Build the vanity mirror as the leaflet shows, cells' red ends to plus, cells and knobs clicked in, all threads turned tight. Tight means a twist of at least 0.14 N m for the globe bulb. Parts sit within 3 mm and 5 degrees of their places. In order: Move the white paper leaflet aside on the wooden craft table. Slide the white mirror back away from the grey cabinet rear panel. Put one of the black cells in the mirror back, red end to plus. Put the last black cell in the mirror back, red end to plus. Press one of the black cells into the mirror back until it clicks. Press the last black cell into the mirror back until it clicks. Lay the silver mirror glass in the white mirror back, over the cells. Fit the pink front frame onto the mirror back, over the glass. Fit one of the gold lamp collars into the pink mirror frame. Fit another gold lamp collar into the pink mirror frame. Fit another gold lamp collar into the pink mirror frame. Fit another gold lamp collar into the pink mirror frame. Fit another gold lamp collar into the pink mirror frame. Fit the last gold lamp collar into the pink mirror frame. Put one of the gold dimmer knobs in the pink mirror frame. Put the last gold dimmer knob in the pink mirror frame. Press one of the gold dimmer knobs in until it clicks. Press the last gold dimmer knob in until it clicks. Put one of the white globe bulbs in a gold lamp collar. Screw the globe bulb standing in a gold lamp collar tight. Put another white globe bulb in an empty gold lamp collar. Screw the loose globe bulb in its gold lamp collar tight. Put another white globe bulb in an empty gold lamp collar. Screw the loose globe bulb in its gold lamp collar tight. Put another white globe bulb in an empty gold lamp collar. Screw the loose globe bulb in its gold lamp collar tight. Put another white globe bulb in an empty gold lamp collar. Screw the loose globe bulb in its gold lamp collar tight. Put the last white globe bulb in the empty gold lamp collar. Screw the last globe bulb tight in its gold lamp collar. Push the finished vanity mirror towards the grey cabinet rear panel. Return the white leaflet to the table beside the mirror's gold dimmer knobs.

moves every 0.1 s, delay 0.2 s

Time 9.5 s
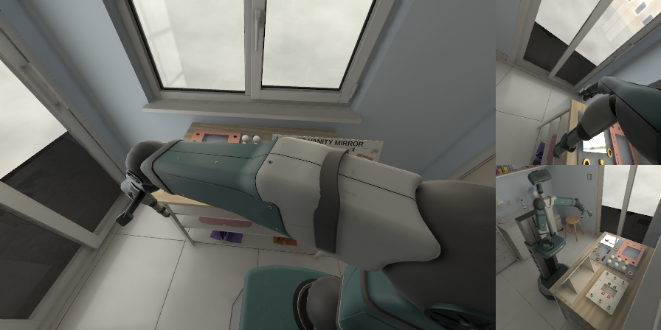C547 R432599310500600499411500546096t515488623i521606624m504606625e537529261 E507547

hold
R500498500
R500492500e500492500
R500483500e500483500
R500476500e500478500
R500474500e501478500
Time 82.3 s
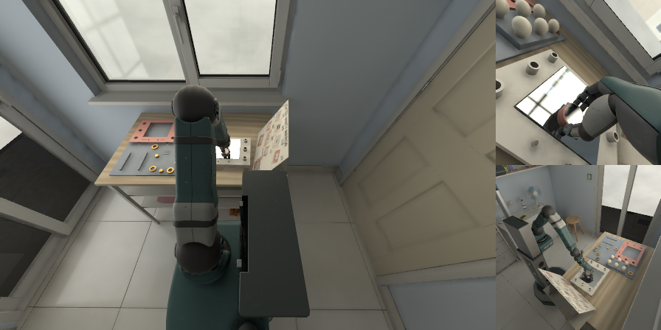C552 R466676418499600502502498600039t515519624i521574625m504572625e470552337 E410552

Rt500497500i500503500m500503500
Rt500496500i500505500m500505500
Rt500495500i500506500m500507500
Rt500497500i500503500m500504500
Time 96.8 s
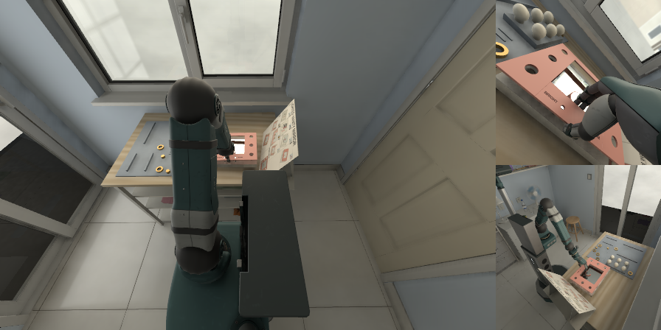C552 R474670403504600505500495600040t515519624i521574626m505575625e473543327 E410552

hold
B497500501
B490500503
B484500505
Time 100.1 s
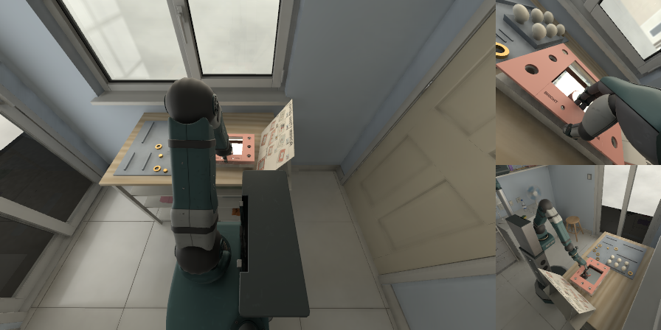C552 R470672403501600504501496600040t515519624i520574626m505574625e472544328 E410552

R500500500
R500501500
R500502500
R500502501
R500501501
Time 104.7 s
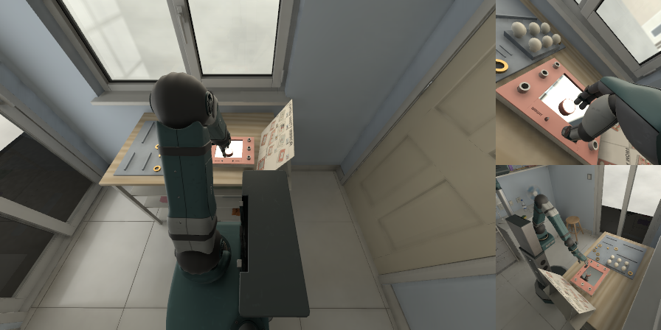C552 R465659403501600501497499600048t515515624i521579626m505578626e468538318 E410552

R419500479499482500500
R417500473499481500500
R418500467500481501500
R419500461500480501500
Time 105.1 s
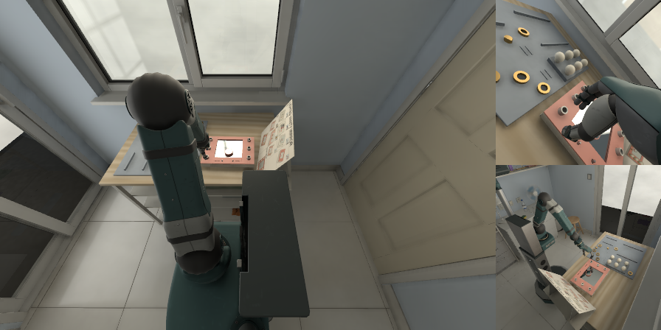C552 R435659396501600501473500596048t515515624i521578626m505578626e458537316 E410552

R422501455500480501500
R425501449499480501500
R429500443499480501500
R433500439499480501500
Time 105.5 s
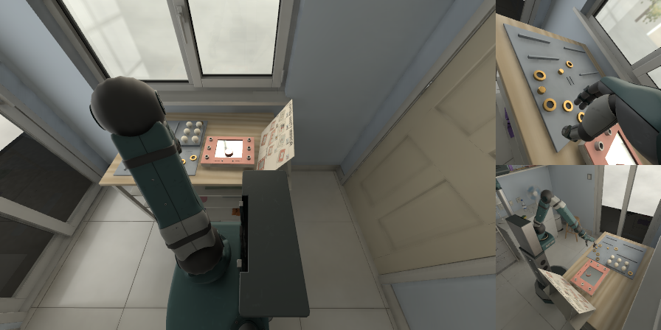C552 R404659380501600502447499585048t515515624i521578626m505578626e448537310 E410552

R439500434499480501500
R443500430499480501500
R449500425499480501500
R454500422499480501500
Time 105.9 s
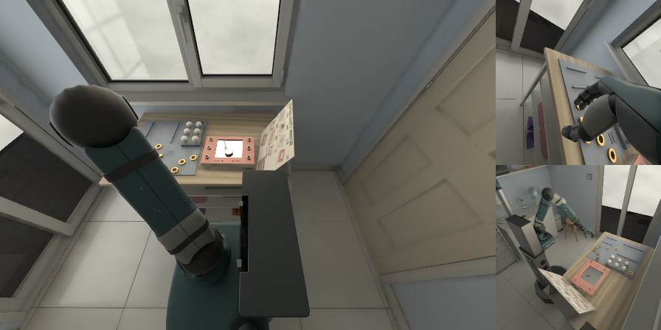C552 R375659352500600501423500563048t515515624i521578626m505578626e440536301 E410552

R460500419499480501500
R466500416499479500500
R473501414499479500500
R479501412499480501500
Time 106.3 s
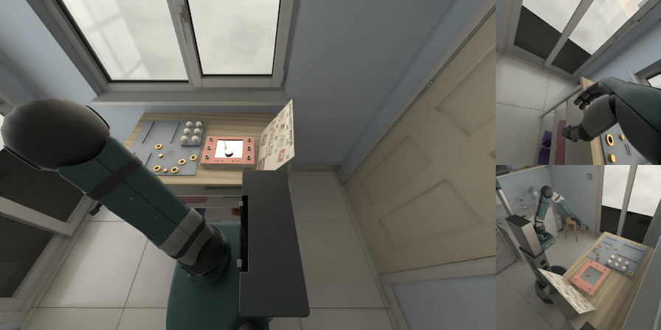C552 R360659324500600501409500542048t515515624i521578626m505578626e435535291 E410552

R486500410499480501500
R493500409499479500500
R500500409499479500500
R507500410499479500500
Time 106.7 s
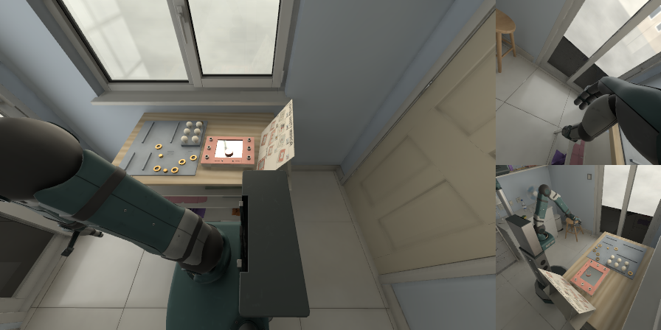C552 R353659289500600501401499513048t515515624i521578626m505578626e433535280 E410552

R514500414499480500500
R518501420499481500500
R517500436499485500500
R515500454499489500500
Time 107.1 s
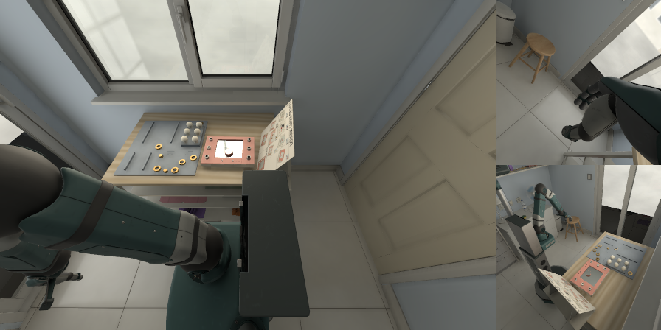C552 R357659255500600501401500483048t515515624i521578626m505578626e435534269 E410552

R510500474
hold
R501500496
hold
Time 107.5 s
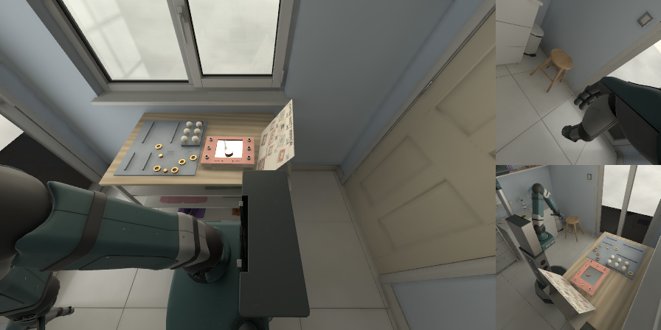C552 R362659239499600500405499470048t515515624i521578626m505578626e436534266 E410552

hold
R500500499500500500500
hold
hold
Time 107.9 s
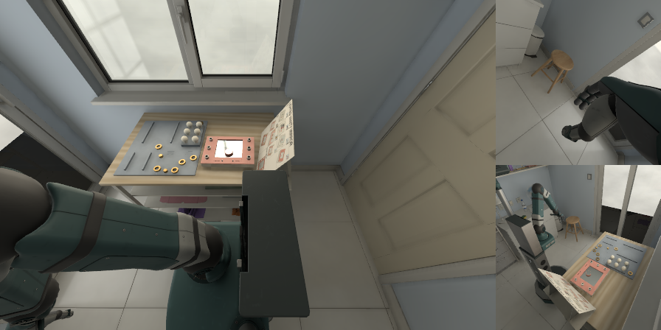C552 R362659238500600500405499470048t515515624i521578626m505578626e436534266 E410552

hold
B504500502
B516500507
B532500514
B546501519
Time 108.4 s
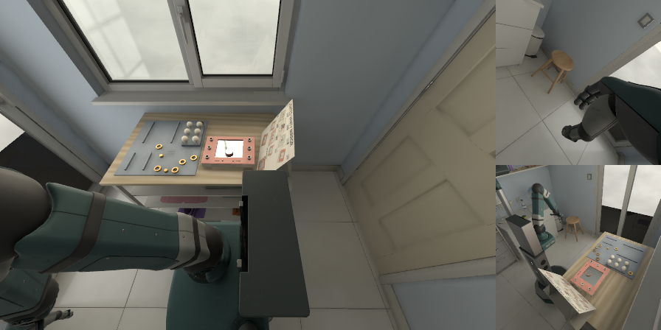C552 R361659238499600500405499470048t515515624i521578626m505578626e435534265 E410552

B551501522
R500500499 B548501520
B538500515
R501499500 B522500509
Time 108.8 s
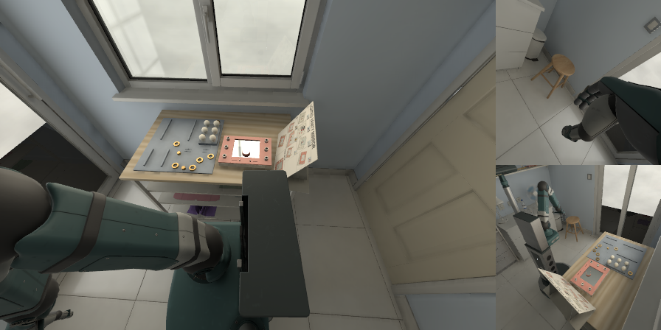C552 R362659238500600500405500470048t515515624i521578626m505578626e437534266 E410552

B507500502
B499500493
B498500482
B499500471
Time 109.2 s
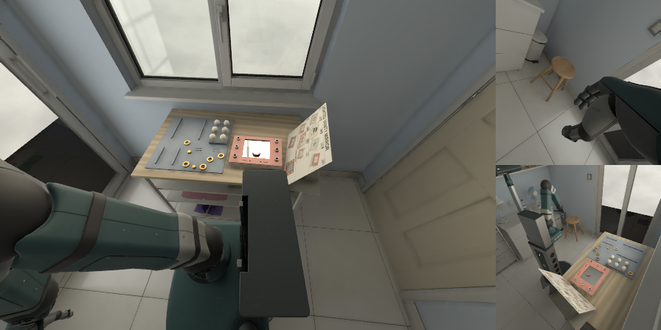C552 R362659238500600500405499470048t515515624i521578626m505578626e436534266 E410552

R499501501 B500500461
B500500453
B500500445
B500500438
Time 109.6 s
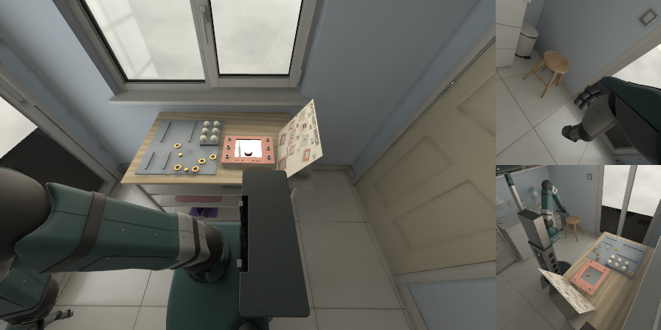C552 R362659238499600500405499470048t515515624i521578626m505578626e436534266 E410552

R500500501 B500500432
B500500427
B500500423
B500500420
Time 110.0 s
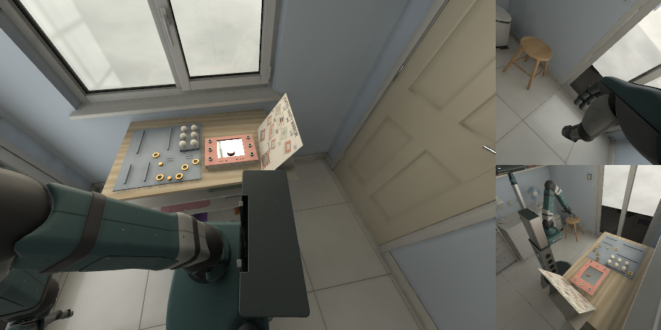C552 R362659239500600500405500470048t515515624i521578626m505578626e436534266 E410552

B500500418
B500500417
B500500417
B500500419
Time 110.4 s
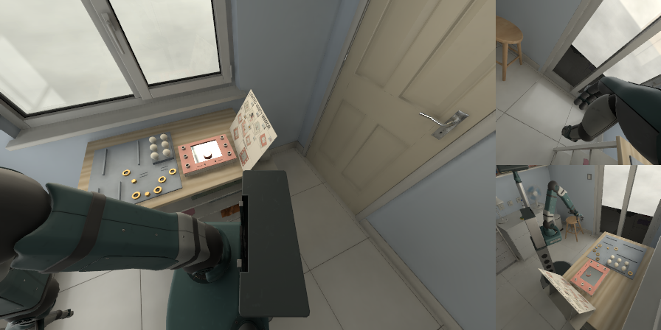C552 R362659239500600500405500470048t515515624i521578626m505578626e436534264 E410552

B500500422
B500500427
B500500431
B500500437
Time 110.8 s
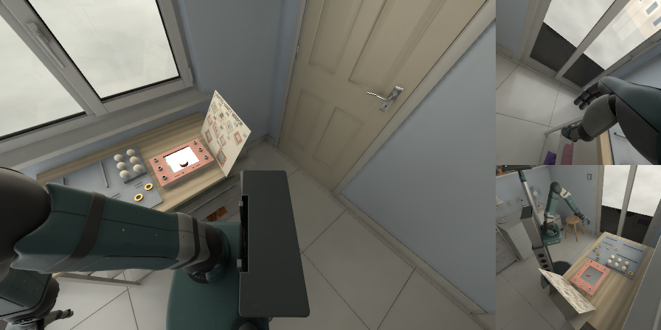C552 R362659238500600500405500470048t515515624i521578626m505578626e436534264 E410552

B500500445
B500500453
B500500461
R500500500 B500500470
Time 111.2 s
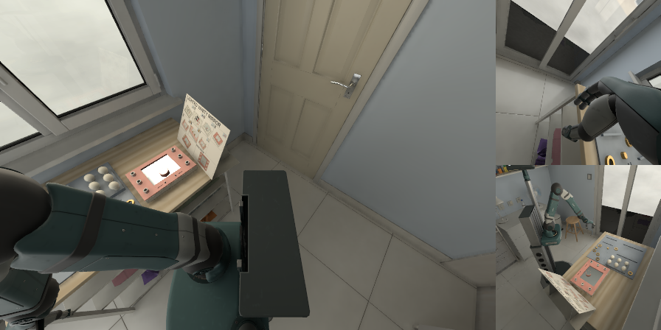C552 R362659238500600500405500470048t515515624i521578626m505578626e436534265 E410552

B500500480
R500499499 B500500490
B500500494
B502500487
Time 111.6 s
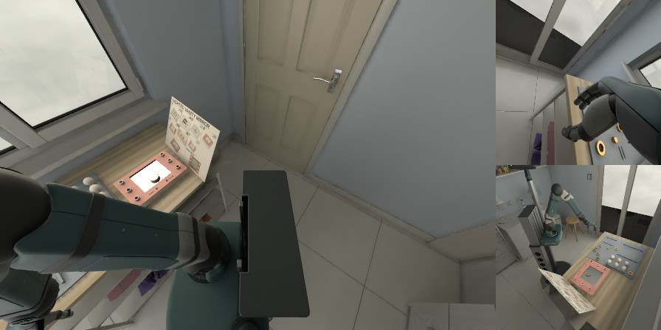C552 R362659238500600500405500470048t515515624i521578626m505578626e436534265 E410552

R500500500 B504500474
R499501501 B506500459
B508500448
R500500501 B509500438
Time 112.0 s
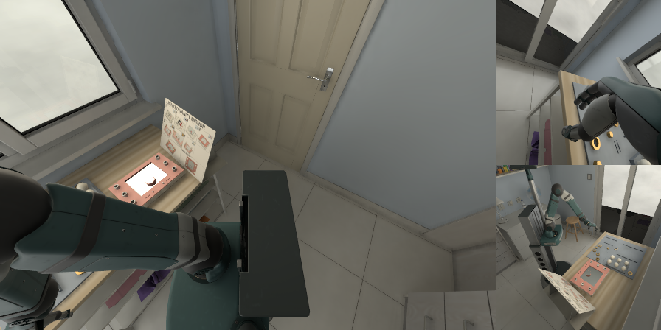C552 R362659238500600500405499470048t515515624i521578626m505578626e436534266 E410552

B510499431
B511499425
B512499423
B512499423
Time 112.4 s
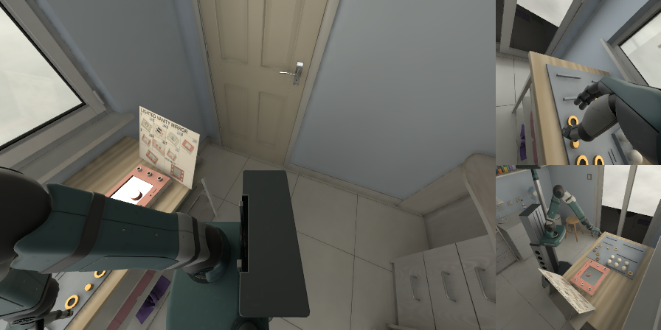C552 R362659238499600500405499470048t515515624i521578626m505578626e436534266 E410552

B512499425
B511499430
B509499438
B508500447
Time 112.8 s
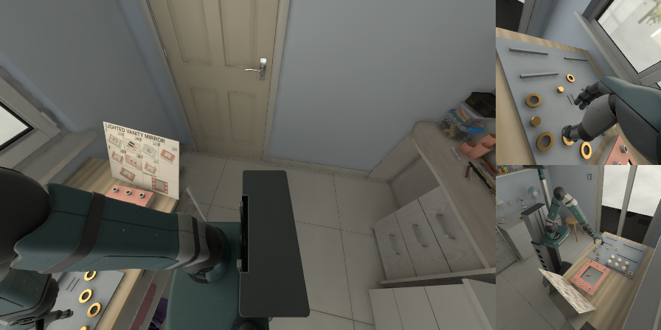C552 R362659238500600500405500470048t515515624i521578626m505578626e436534266 E410552

B506500458
B504500470
B502500484
R501499499
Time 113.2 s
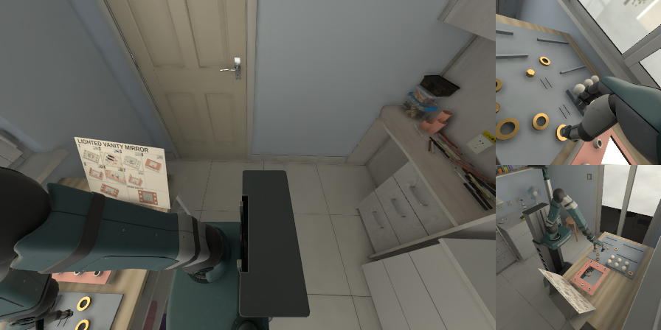C552 R362659238500600500405500470048t515515624i521578626m505578626e436534266 E410552

hold
hold
hold
E501500
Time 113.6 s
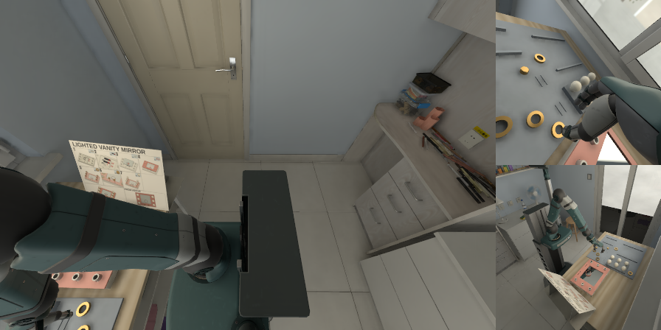C552 R362659238500600500405500470048t515515624i521578626m505578626e436534266 E410552

E514500
E538500
E569500
E600500
E627500
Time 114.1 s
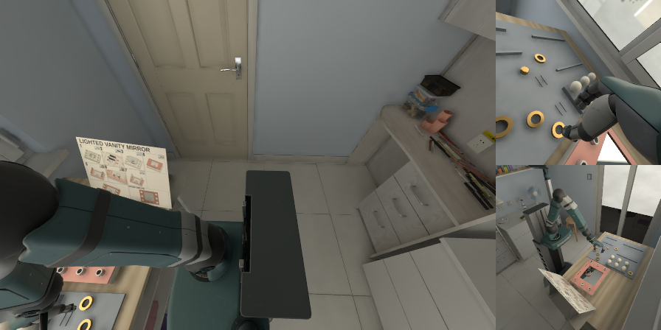C552 R363659250500600500402499478048t515515624i521578626m505578626e439534271 E415552

E647500
E659500
E661500
E653500
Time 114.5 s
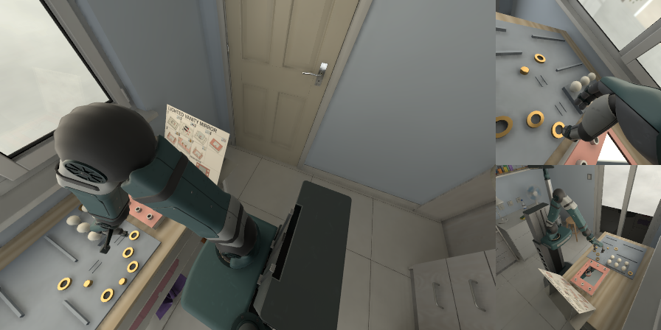C552 R390659317499600500405499531048t515515624i521578626m505578626e467534297 E446552

E637500
E612500
E581500
hold
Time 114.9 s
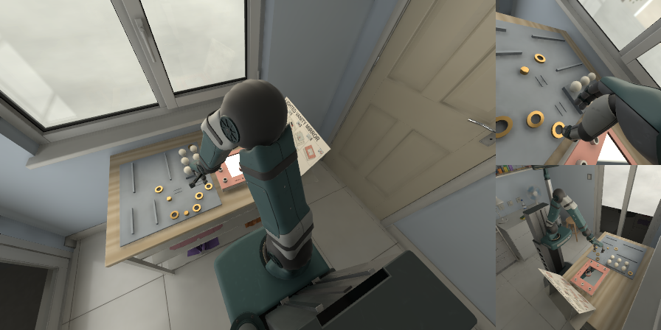C552 R463659366500600500443499582048t515515624i521578626m505578626e512534304 E482552

hold
hold
hold
hold
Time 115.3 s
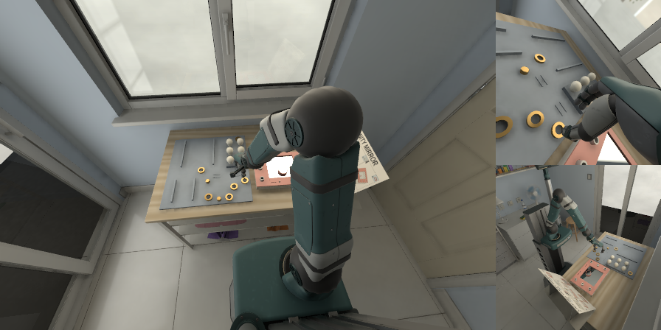C552 R492659371500600500461499592048t515515624i521578626m505578626e526534300 E495552

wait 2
R506512503500502500500
R512524505500503500500
R515527506499504500500
R513521505500503500500
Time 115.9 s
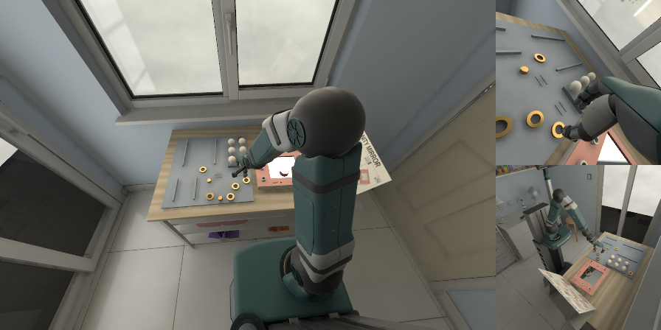C552 R494662372500600500463500593048t515515624i521578626m505578626e526536304 E495552

R509511503500502500500
hold
hold
hold
